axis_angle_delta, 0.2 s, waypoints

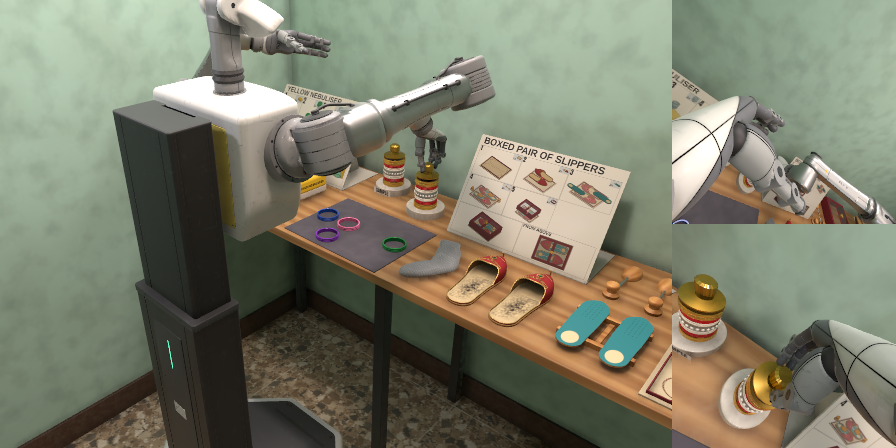R 731 -32 160, 0 -2 -100, 100 1 0, 37, tips 14 24 134, 26 77 135, 7 78 135, -11 44 71. L 507 214 514, 25 -96 -16, -95 -27 13, 104, tips 9 10 133, 25 -112 135, 6 -113 135, -11 -113 131. Base. Camera -659 -992 857, 63 61 -47, 69 -72 -1

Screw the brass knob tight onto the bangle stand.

right position: 0.1 -0.1 -0.1; rotation: 0.04 0.00 1.00 23.0; gripper: 3.8; thumb: 0.0 0.0 0.0; index: 0.0 0.0 0.0; middle: 0.0 0.0 0.0; ring: 0.0 0.0 -0.1
left position: 0.0 0.0 0.0; thumb: 0.0 0.0 0.0
base: 0.0 0.0 0.0
